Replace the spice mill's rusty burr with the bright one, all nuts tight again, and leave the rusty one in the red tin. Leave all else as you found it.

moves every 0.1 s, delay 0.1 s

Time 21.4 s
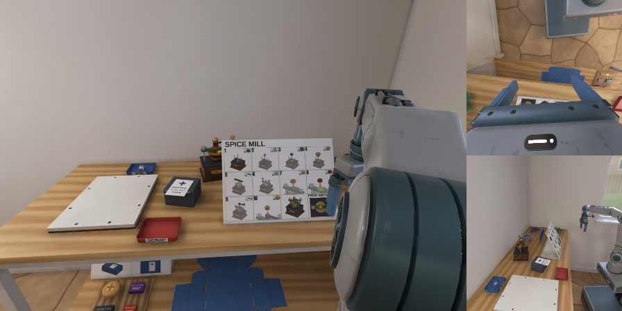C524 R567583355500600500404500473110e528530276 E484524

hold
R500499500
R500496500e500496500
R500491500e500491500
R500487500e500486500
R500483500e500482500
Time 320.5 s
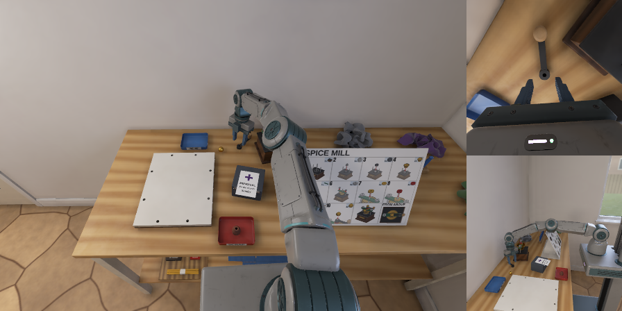C549 R504693437494599492579500439044e533610360 E497549

R500517501
R500507500
R500503500
hold
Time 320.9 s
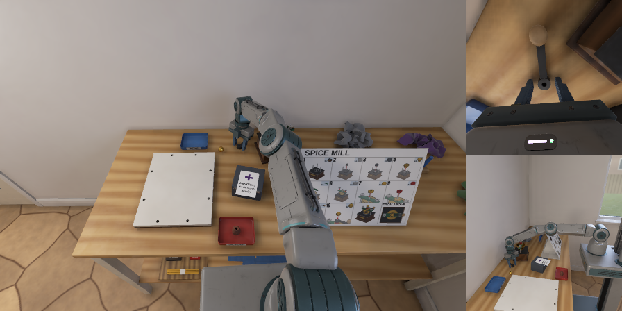C549 R504701437494599492579500439044e531616360 E497549

hold
hold
hold
R500500500500500500460
R500500500500500500460
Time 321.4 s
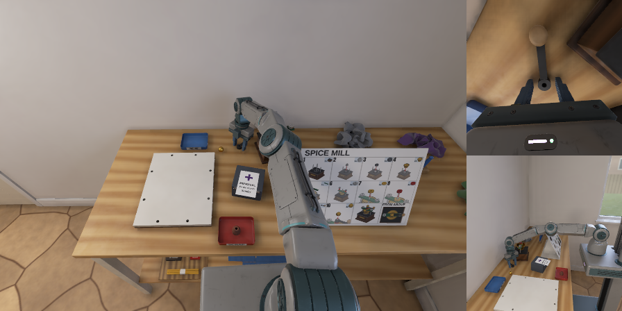C549 R504702437494599492579500439041e531616360 E497549

R500500500500500500473
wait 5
R500494499
R500485499
R500465500501504500500
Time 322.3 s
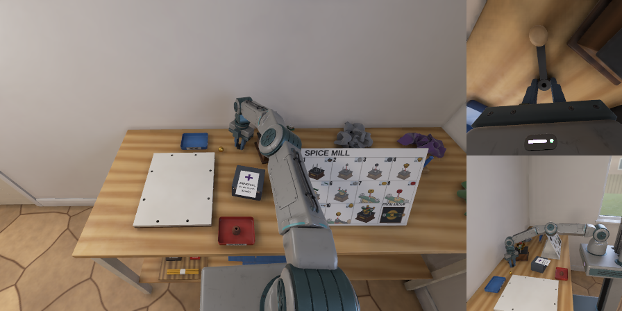C549 R504701436494599492579500439025e531616360 E497549

R500448500501509499500
R501434500501512498500e510455495
R501431500501513498500
R501430500501513499500
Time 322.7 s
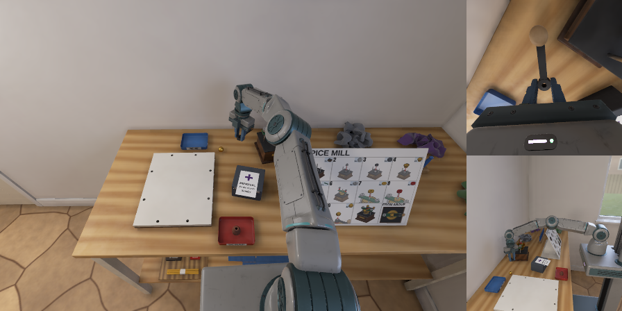C549 R504683437494600494572500431025e535601359 E497549

R501430500501513499500
R504431499501512499500
R510432499501512498500
R524439497500513498500
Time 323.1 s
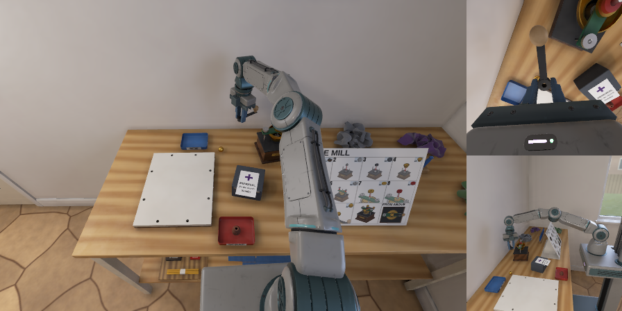C549 R505654437495600497559500419025e536585355 E497549

R539450495500513498500
R554474493501513498500
R563496492501513499500
R565517492500513499500
